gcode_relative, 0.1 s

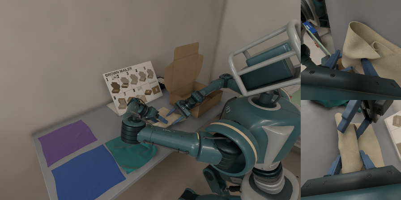R 429 43 31, 40 58 -71, 87 0 49, 53. L 439 115 39, -48 -59 -65, 81 -1 -59, 63. Base. Camera -53 629 624, 65 -56 -52, -66 -75 -2

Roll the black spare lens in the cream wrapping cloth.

T1 G91 G1 X0.5 Y-0.3 Z0.0 A0.0 B2.7 C0.0 S49.8
T2 G91 G1 X1.4 Y2.5 Z3.0 A0.1 B-2.7 C0.0 S78.4
